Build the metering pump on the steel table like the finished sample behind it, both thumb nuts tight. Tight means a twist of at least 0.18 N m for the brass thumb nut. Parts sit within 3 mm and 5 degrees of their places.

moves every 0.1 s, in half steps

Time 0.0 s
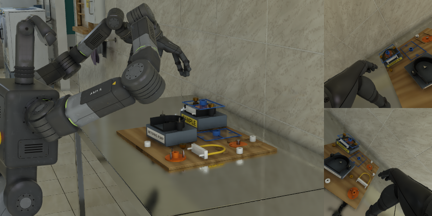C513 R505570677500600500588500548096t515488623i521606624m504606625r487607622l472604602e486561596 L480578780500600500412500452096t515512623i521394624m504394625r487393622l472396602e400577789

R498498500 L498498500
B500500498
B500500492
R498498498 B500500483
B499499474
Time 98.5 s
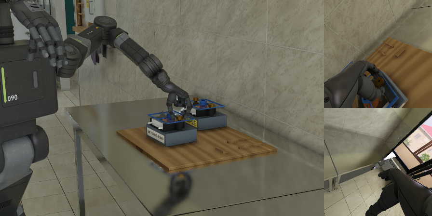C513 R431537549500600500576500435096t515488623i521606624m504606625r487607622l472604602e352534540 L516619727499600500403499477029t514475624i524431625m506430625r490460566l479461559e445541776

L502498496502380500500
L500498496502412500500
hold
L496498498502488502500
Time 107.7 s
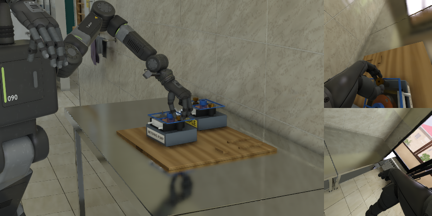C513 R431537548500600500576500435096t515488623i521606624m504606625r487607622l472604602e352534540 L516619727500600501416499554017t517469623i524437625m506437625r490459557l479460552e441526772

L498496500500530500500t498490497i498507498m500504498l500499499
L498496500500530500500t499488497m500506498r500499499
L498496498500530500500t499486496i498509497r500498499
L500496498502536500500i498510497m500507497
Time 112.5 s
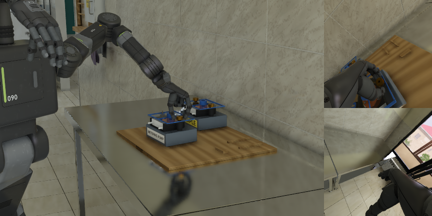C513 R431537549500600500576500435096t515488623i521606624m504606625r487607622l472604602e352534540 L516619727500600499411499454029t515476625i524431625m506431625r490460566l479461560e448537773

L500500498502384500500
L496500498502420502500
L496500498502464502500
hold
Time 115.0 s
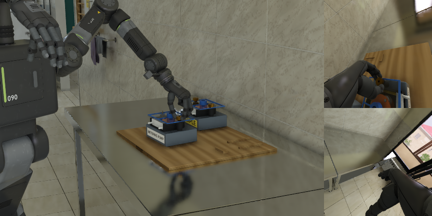C513 R431537549500600500576500435096t515488623i521606624m504606625r487607622l472604602e352533540 L516619727499600501412499547017t517468624i523436625m506436625r490459557l479459552e445519766

L500496500500522500500t498487496r500499499
L500498500500522500500t498485495i499507498m500507497r500499499e480552534
L500498500500522500500m500507498r500498499
L502498500500532500500t497487496m500506498e488556528
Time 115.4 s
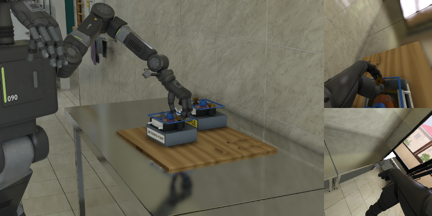C513 R431537549500600500576500435096t515488623i521606624m504606625r487607622l472604602e352534540 L516619727500600501420499560017t517468624i523436625m506435625r490458556l478459551e441529773

L502498500500552500500i499506498
L502498500500566500500
L502498500500580500500t497488496
L502498500500594502500
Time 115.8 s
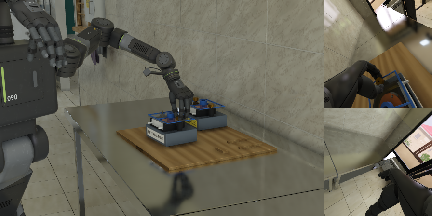C513 R431537549500600500576500435096t515488623i521606624m504606625r487607622l472604602e352533540 L516619727500600501445500584017t516468624i523436625m506435625r490457556l478459551e441544778

L502498498500606502500
L502498498500610500500t498488496
L502498496500610500500
L502496496502610500500
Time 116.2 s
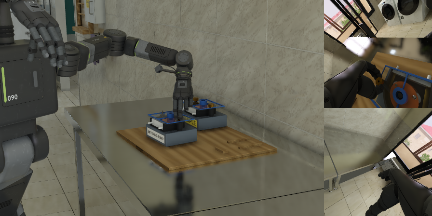C513 R431537549500600500576500435096t515488623i521606624m504606625r487607622l472604602e352533540 L516620728501600500523500597017t515468624i523436625m507435625r490457556l478459551e455553773

L502496496502610500500
L502498496502610502500t498487495i499507498m500507497
L500498496502610502500
L500496494502610502500
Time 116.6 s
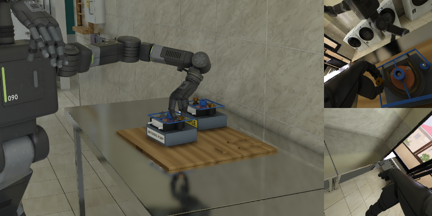C513 R431537549500600500576500435096t515488623i521606624m504606625r487607622l472604602e352534540 L517620728501600499583500555017t515468623i524437625m507435625r490457556l478459551e469559763

L500496494502588500500t499484495i499507498m499508497
L500496496502546500500t499482494i499508498m499509497
L498496496502514500500
hold
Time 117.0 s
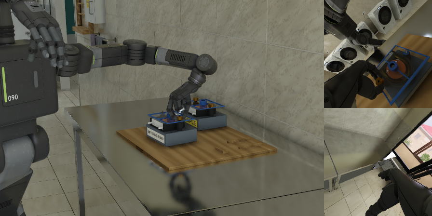C513 R431537549500600500576500435096t515488623i521606624m504606625r487607622l472604602e352534540 L517620727501600499598499519017t515468623i524437625m506435625r490457556l478459551e474561759

L498496496t499483495
Lt499485495i499507498m500508497
Li499506498
Lt499487496m500507498
Lt498488496i499505498m500506498
L498496496502494500500t499493498i499503499m500503499
L498496496502480500500t500499500i500501500m500501500
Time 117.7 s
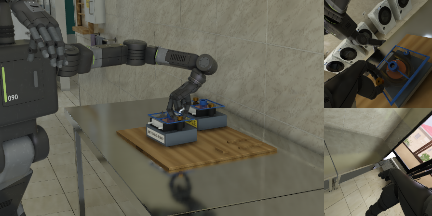C513 R431537549500600500576500435096t515488623i521606624m504606625r487607622l472604602e352534540 L517620727501600500598500520018t515468624i524437625m506435625r490457556l478459551e474561759

L498496496500454500500t500501500i500499500m500499500
L498498498500418500500t500501500i500499500m500499500
Re500500500 L498498500500392500500t500501500i500498500m500498500e448484548
L498496502500380500500t500502500i500498500m500497500
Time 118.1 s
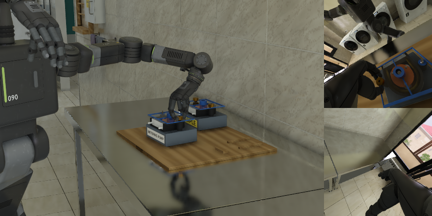C513 R431537548500600500576500435096t515488623i521606624m504606625r487607622l472604602e352534540 L517620727501600500583499556021t515471624i524434625m507434625r490457556l478459551e468559764

L496496500500380500500t500503500i500498500m500498500
L494496502500380500500e408476558
L496498500500380500500
L496498498500380500500t500502500i500499500r500501502l501502503
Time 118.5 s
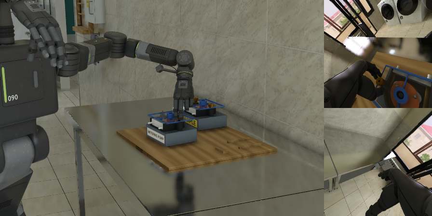C513 R431537549500600500576500435096t515488623i521606624m504606625r487607622l472604602e352533540 L517619728500600501504499600027t514473624i524432625m507431625r490457556l478459551e451554775

L496498498500386500500r500502506l500502505
L496496498500400498500r500501504l500501504
L498498498500414498500m500499500r500503504l500500502e460444504
L498498496500426498500i499499500r500502504l500500502
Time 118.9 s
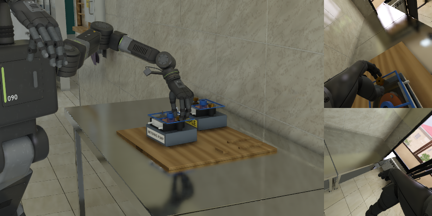C513 R431537549500600500576500435096t515488623i521606624m504606625r487607622l472604602e352533540 L516619728499600501438498578028t514475624i524432625m507431625r490459561l478460555e438544779

L500498496498440498500t501501500
L500496496500450498500
L500496496500454500500r500499501l501500502
L498498494500456500500r500499501e518442470
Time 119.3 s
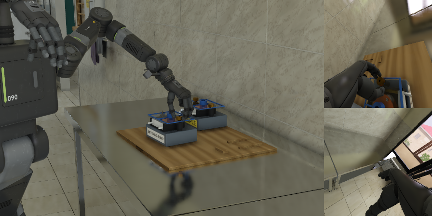C513 R431537549500600500576500435096t515488623i521606624m504606625r487607622l472604602e352533540 L516619728500600501413499550030t515476624i523431625m507430625r490461565l478461557e439530774

L496498494498456500500r500499501
L496500496498444500500r500500501l500500501
L500498498500432500500
L502496498500422500500
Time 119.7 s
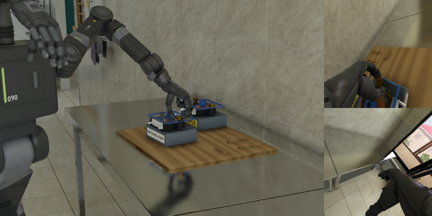C513 R431537549500600500576500435096t515488623i521606624m504606625r487607622l472604602e352534540 L516620727499600500401499514030t515476624i523431625m507430625r490460566l479461559e440532775

L502496498500408500500
L502498496500392498500
L502498494502382500500
L502498494502380500500
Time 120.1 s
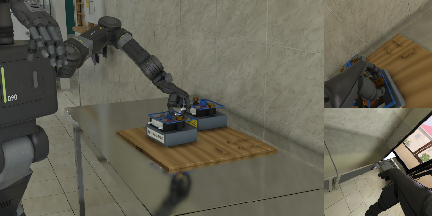C513 R431537549500600500576500435096t515488623i521606624m504606625r487607622l472604602e352533540 L516619727500600499415499447030t515476624i523431625m507430625r490460566l479461559e451542773

L500498496502416502500
L498500498502460502500
hold
hold
